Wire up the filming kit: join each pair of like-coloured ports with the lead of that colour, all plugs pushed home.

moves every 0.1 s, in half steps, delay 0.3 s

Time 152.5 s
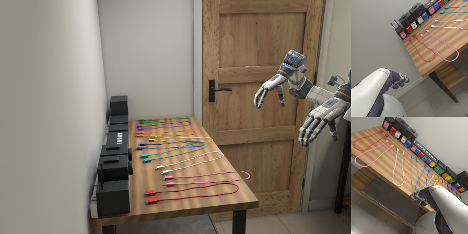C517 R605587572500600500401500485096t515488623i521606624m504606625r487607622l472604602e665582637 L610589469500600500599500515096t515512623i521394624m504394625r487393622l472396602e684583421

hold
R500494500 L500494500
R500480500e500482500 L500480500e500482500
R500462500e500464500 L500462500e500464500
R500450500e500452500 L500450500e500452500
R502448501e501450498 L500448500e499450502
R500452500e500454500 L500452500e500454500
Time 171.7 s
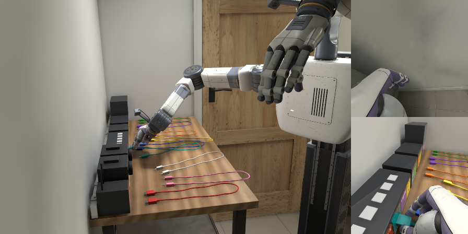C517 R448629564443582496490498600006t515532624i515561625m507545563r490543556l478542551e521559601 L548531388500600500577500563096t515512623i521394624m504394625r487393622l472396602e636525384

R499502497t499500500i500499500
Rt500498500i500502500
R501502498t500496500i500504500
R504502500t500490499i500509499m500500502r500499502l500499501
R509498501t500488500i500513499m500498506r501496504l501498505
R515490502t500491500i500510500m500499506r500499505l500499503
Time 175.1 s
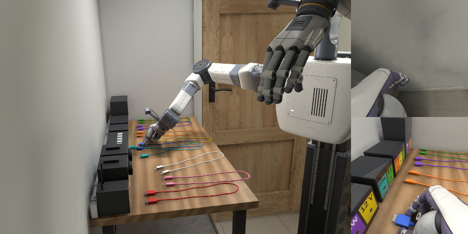C517 R457636588442582497495500600012t516526624i516563626m506544574r490540566l479539559e534554614 L548531388500600500577500563096t515512623i521394624m504394625r487393622l472396602e636525384

Ri501493499
Rt499501500i500497499
R499498497t500513498i502488496m500500499r500500499l500500499
R501484498t501524493i504478490m500500497r500500497l501500497
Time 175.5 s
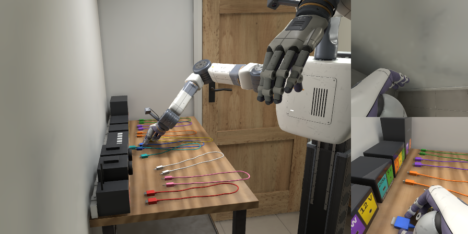C517 R457636589442582497495500600012t516524624i516558626m506544574r490540566l479539559e534554614 L548531388500600500577500563096t515512623i521394624m504394625r487393622l472396602e636525384

R501466494t502528491i505475488
R504448489t502518495i503483493m500500497r500500497
R507442474t502512497i502487495m500500497r500500497l501500497
R510446448500498500500m500500497
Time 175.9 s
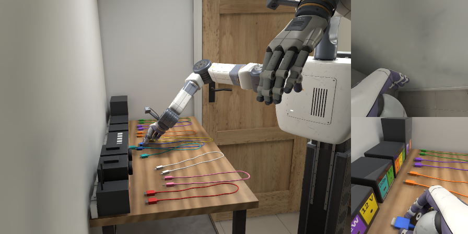C517 R458634588443582497495500600009t515526624i516556625m506544572r490540564l479539558e534554615 L547531388500600500577500563096t515512623i521394624m504394625r487393622l472396602e636525384

R513462421t502514496i503486494m500500497r500500497
R512482402m500500497r500500497l500500498
R512498395501498498500t502518495i503484493m500500497
R514504392t502517496i502485494m500500497r499501497l500501498
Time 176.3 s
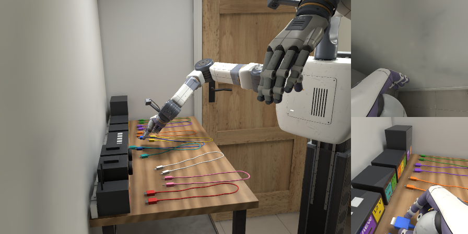C517 R459623581443582497494500600010t515526624i516556625m506544569r491540561l479539555e536553616 L548531388500600500577500563096t515512623i521394624m504394625r487393622l472396602e636525384

R512506400500498500500t502513497i501488496m500500497e443516440
R506512405m500500497l500501499
R492518425500498500500m500501498r500501499l500501499
R481528446500498500500r500502499
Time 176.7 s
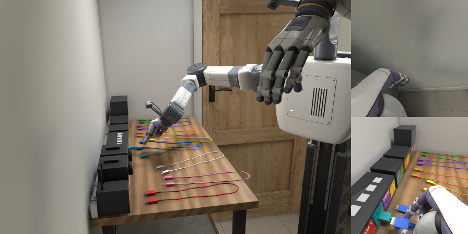C517 R462622557443582496493500600009t515526624i517557625m506544565r490540557l479540552e523558603 L547531388500600500577500563096t515512623i521394624m504394625r487393622l472396602e636525384

R475528468
R477524484
R485516493
R492506498
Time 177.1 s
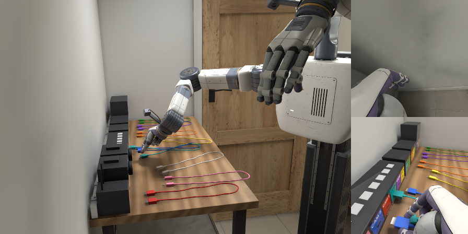C517 R460626545443582496492500600010t516526624i516557626m506545563r490542556l478541551e516560594 L547531387500600500577500563096t515512623i521394624m504394625r487393622l472396602e636525384

R498502499
R500500500
hold
hold
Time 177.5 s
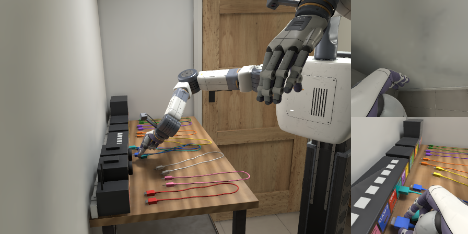C517 R457629544443582496492500600010t516526624i516557626m506545563r490542556l478541551e514562591 L548531388500600500577500563096t515512623i521394624m504394625r487393622l472396602e636525384

R493500500497500501500
R484500500493500500500
R484500500
R488500500
R494500499
R495498497
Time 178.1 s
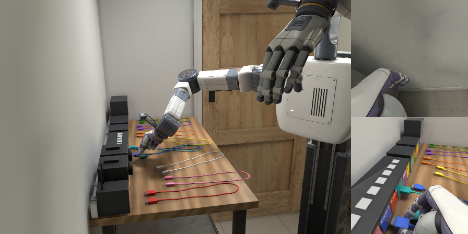C517 R456629544443582494492502600010t516526624i516557626m506545563r490542556l478541551e514562591 L548531388500600500577500563096t515512623i521394624m504394625r487393622l472396602e636525384

R497500498
R497504501
R497502501
R496498500
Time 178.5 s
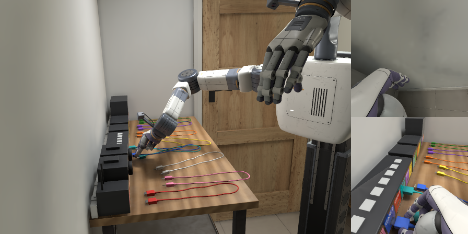C517 R454629544443582493492503600010t516526624i516557626m506545563r490542556l478541551e514562591 L548531388500600500577500563096t515512623i521394624m504394625r487393622l472396602e636525384

R494498499
R494502499
Rt503516496i502484494l500501500
R496502500t504519495i503482493
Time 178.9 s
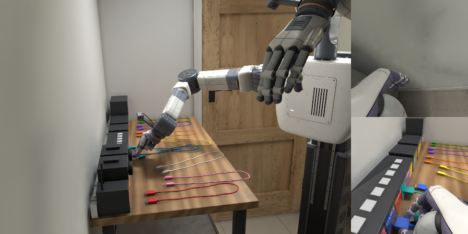C517 R454629544443582493492503600010t515526624i516557626m506545563r490542556l478541551e514562591 L548531388500600500577500563096t515512623i521394624m504394625r487393622l472396602e636525384

Rt504521494i504479491
Rt504524492i504476489r500501500
Rt505526491i505474487
Rt505528490i506473486
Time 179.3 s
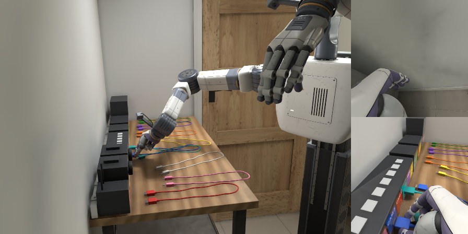C517 R453629544443582493492503600009t515526624i516557626m506545563r490542556l478542551e514562590 L548531388500600500577500563096t515512623i521394624m504394625r487393622l472396602e636525384

R494502499i505472486
R492502498i505473487
R490502497
R490502497
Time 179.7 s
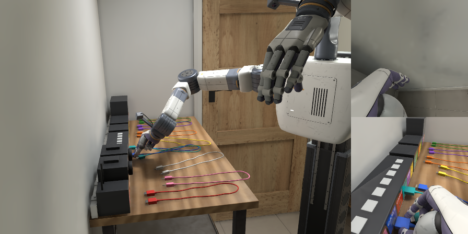C517 R453629544443582493492503600009t516527624i516556625m506545563r490543556l478542551e514562590 L548531388500600500577500563096t515512623i521394624m504394625r487393622l472396602e636525384

R489502498
R488502497
R488504497
R489502496
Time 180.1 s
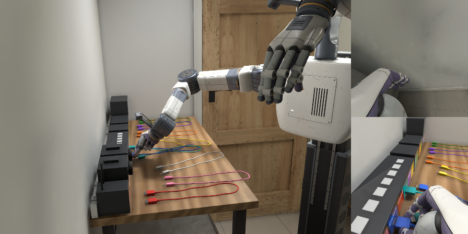C517 R452629543443582493492503600009t515527624i517557626m506545563r490543556l478542551e514562590 L548531388500600500577500563096t515512623i521394624m504394625r487393622l472396602e636525384

R489502496499500502500
R486502496
hold
hold
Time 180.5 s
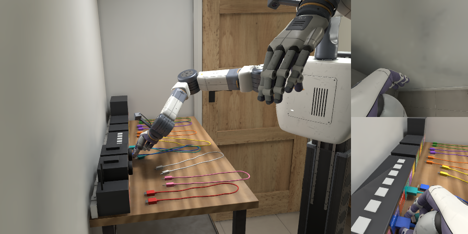C517 R451629543443582493492503600008t515528624i516557626m506545563r490543556l478542551e513562589 L548531388500600500577500563096t515512623i521394624m504394625r487393622l472396602e636525384

R492504498
R497504498
hold
hold
hold
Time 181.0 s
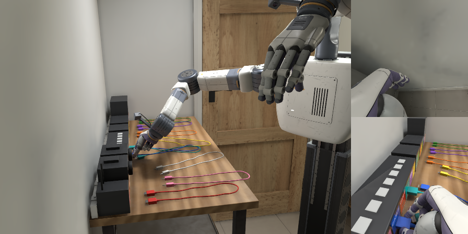C517 R451629543443582493492503600008t514528624i516557626m506545563r490543556l478542551e513562589 L548531388500600500577500563096t515512623i521394624m504394625r487393622l472396602e636525384

R497502498t504518494i503481492
Rt501504499i501495499
R498502499t500498500i500501500
Rt500497500i499503500
R503502499t500494500i499508499m500500501r500500501l500500501
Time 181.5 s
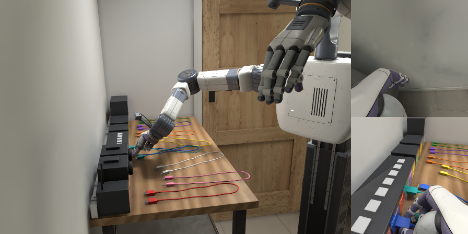C517 R452629543442581493492503600009t516527624i517557626m506545563r490543556l478542551e514562589 L548531388500600500577500563096t515512623i521394624m504394625r487393622l472396602e636525384

R509500501t500491500i499514498m500498504r500498503l501498503
R519490504t500496501i499512499m500497505r500499503l501497504
R526478507t500501501i499506500m500499506r500498506l500499504
R534462513i499500501m500500506l500500503
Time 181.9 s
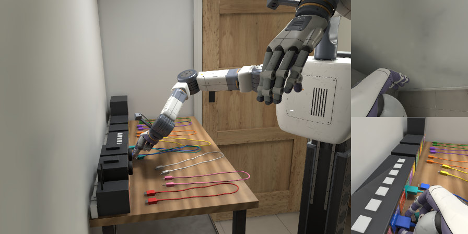C517 R452630543442581492492503600016t515523624i516563626m506545563r490543557l478542552e514562590 L547531388500600500577500564096t515512623i521394624m504394625r487393622l472396602e636525384

R537454527t500503500m500501506r500500504l500500503
R538460558502504501500m500501503r500500502
R534474586502506501500m500500502r500500502l500500502
R530488605502506501500m500500501
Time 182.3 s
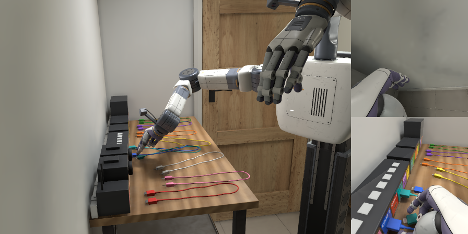C517 R457624545442581492492503600021t515522625i515572626m506543571r490541563l478540556e516561593 L547531388500600500577500563096t515512623i521394624m504394625r487393622l472396602e636525384

R528496613502508501500r500500502
R527500610503508502500
R525502609503508502500l501499501
R525510606502508501500e568480553
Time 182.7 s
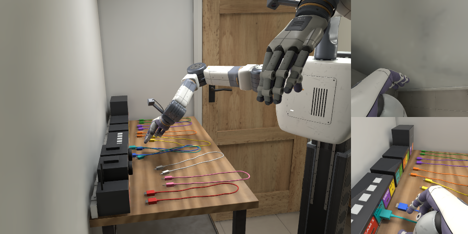C517 R464619563441581495495502600020t515523625i515572626m506543574r490541565l478540559e526556607 L548531388500600500577500563096t515512623i521394624m504394625r487393622l472396602e636525384

R525520602502508501500e565484544
R520530582
R515536568502504501500
R509534543
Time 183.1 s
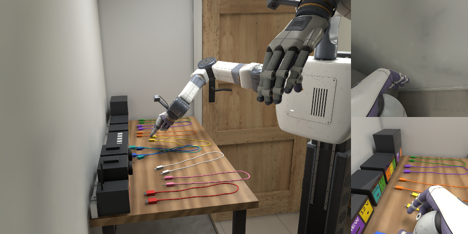C517 R469621585440580500501501600020t515523625i515572626m506543574r490541566l479539560e540552619 L548531387500600500577500563096t515512623i521394624m504394625r487393622l472396602e636525384

R507528527
R503516514
hold
hold
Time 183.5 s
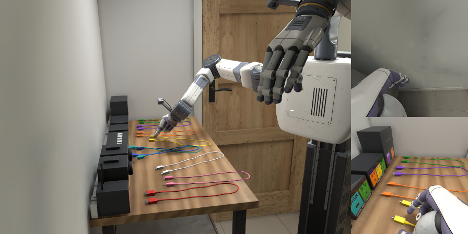C517 R472627597440580502503500600020t515523624i515572626m506543574r490541566l479539560e547549623 L548531388500600500577500563096t515512623i521394624m504394625r487393622l472396602e636525384

hold
hold
R482516506500506500500t500505500i500493500
R468530511500510500500
R472536508t499505500i500493500
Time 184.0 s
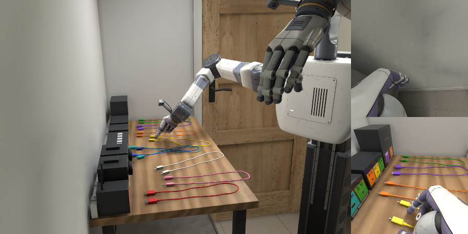C517 R473629599440580502504500600020t515523624i515572626m506543574r490541566l479539560e547549623 L548531388500600500577500563096t515512623i521394624m504394625r487393622l472396602e636525384

R486530503t500505500i501493500
R497518501t500504500i501493500
R500508500t500504500i501493500
Rt500505500i501493500
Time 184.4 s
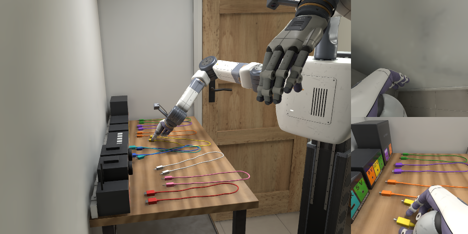C517 R468634600440580505508500600011t515528625i515565626m506543574r490541566l479539560e542551620 L547531388500600500577500563096t515512623i521394624m504394625r487393622l472396602e636525384

Rt499505500i500493500
Rt499502499i500497499
Rt500508497i502490496m500500499r500500499l500500499
R500504500t501516494i503484493m500500497r500500497l500500497
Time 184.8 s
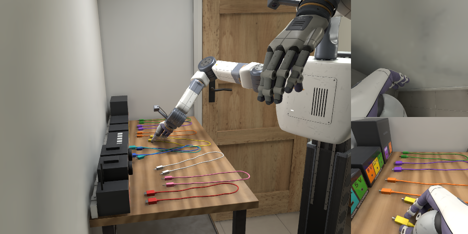C517 R468636600440580505508500600004t516532625i516557627m506543574r490541566l479539560e541551619 L548531387500600500577500563096t515512623i521394624m504394625r487393622l472396602e636525384

Rt501521493i503481492l501500497
Rm500500497r500500497
Rm500500497r500500497l501501497
Rm500500497
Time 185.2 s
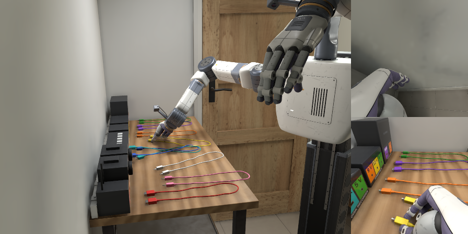C517 R468636600440580505508500600002t516532624i516555626m506543572r490541565l479539558e541551619 L548531388500600500577500563096t515512623i521394624m504394625r487393622l472396602e636525384

R499494502m500500497r500500497
R499480502m500500497r499500497l500500498
R496460495500496500500t501516495i503484494m500500497l500500498
R489444487500488500500t501511497i502489496m500500497r500501497l500500498
R473448472500478500500t501508498i501491497m500500497l500501498
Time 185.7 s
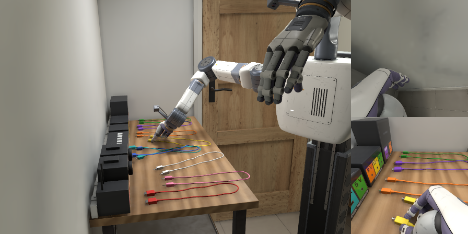C517 R468636600440580505508500600001t516533624i516555626m506543568r491541561l479540554e541551620 L548531387500600500577500563096t515512623i521394624m504394625r487393622l472396602e636525384

R452470455500470500500m500501498r500501498
R439496447500470500500r499501498
R438514456500478500500t501509497m500501499l500501499
R450520470500488500500
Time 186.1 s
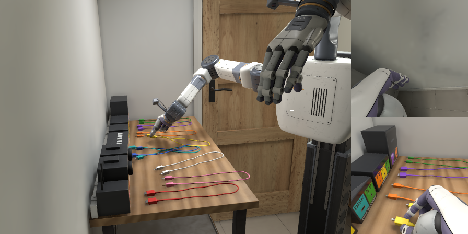C517 R466626597440580500500500600002t515532624i516556626m506544564r490541558l479540552e545550622 L548531388500600500577500563096t515512623i521394624m504394625r487393622l472396602e636525384

R465518484
R482512491
hold
hold
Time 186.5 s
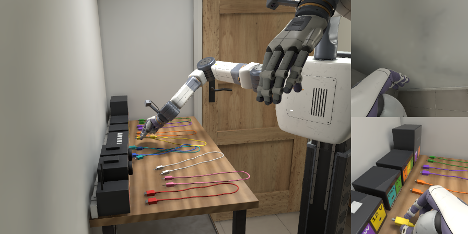C517 R454628588441580491484500599003t515532624i516555626m506545563r490542556l478542551e538552618 L547531388500600500577500563096t515512623i521394624m504394625r487393622l472396602e636525384

hold
R490502501499504502500
R483502501500506504500
R482502499500506504500
R488500500
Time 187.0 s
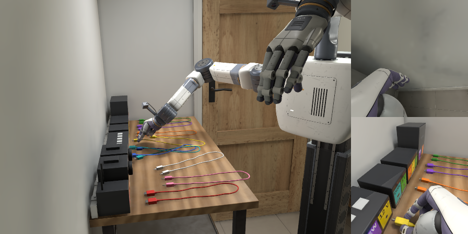C517 R451629587441580490484500599003t515532624i516555626m506545563r490542556l478542550e536553616 L548531388500600500577500563096t515512623i521394624m504394625r487393622l472396602e636525384

R494498499t502509498r500501500
R497496498
R498500499
R496504502
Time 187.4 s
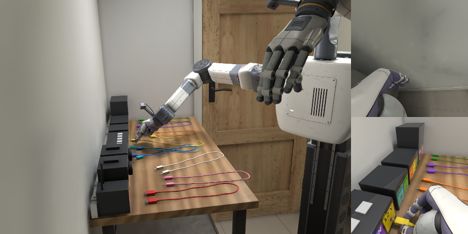C517 R448629587439579492487500599003t515532624i516555626m506545563r490542556l478542550e534554614 L547531388500600500577500563096t515512623i521394624m504394625r487393622l472396602e636525384

R496504500
R494500499
Rt503511497i502489496
R493500500t503513496i502488495
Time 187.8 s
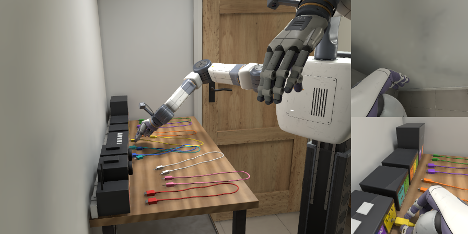C517 R448629587439579492487500599003t515532624i516555626m506545563r490543556l478542550e534554614 L548531388500600500577500563096t515512623i521394624m504394625r487393622l472396602e636525384

R494502499t504515495i503486494
R494502499t504517495i503484494
Rt505518494i503482493
Rt505518494i503481492
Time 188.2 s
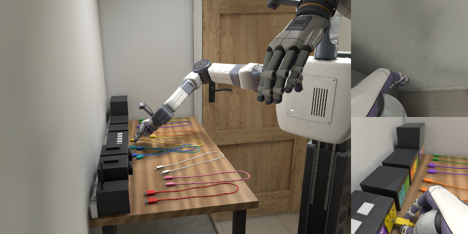C517 R447629587439579492487500599003t514532624i516555626m506545563r490543556l478542550e533554614 L548531388500600500577500563096t515512623i521394624m504394625r487393622l472396602e636525384

Ri503480492
R495500497t505521492i502476488
R495500492t506522492i495475487
R496500491t508522491
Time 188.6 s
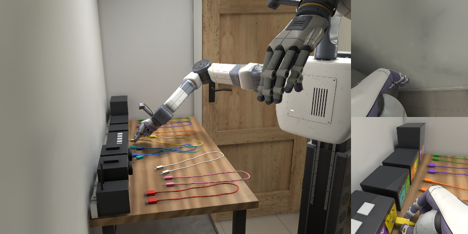C517 R447629587439579492488500599001t515534624i519556626m506545563r490543556l478542550e533554614 L548531388500600500577500563096t515512623i521394624m504394625r487393622l472396602e636525384

R494502494t510523491i503476488
R493502496
R490502497
R489502498i505477489
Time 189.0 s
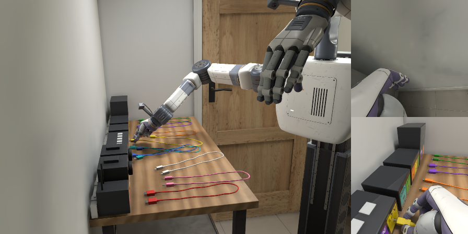C517 R447629586439579492488500599001t513534624i517555626m506545563r490543556l478542550e533554613 L548531388500600500577500563096t515512623i521394624m504394625r487393622l472396602e636525384

R488504497
R488504497
R486504496
R486504496t510525490
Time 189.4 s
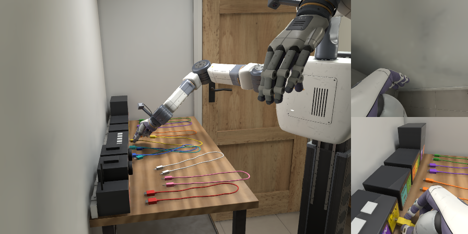C517 R446629586439579492488500599002t514533624i516555625m506545563r490543556l478542550e532555613 L548531388500600500577500563096t515512623i521394624m504394625r487393622l472396602e636525384

R484504495
hold
hold
hold
